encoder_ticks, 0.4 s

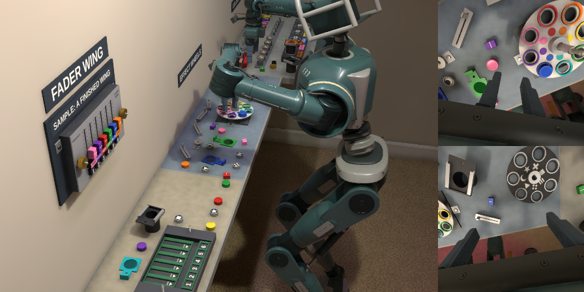R joints 122 73 -100 115 -73 105 -136, 369 -337 1018, 0 0 -100, -2 -100 0, 110. L joints 111 17 -99 104 -73 82 -137, 387 4 952, 2 -1 -100, -66 -75 -1, 32. Torso joints 314. Base. Camera 6 1742 1885, 20 -83 -53, -97 -23 0
3432,2881,913,3351,1220,3238,502,110,3306,2240,918,3230,1223,2982,486,32,314,0,0,2048

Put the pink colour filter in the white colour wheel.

3433,2880,914,3350,1222,3240,501,110,3306,2290,883,3221,1223,2978,544,32,313,0,0,2048
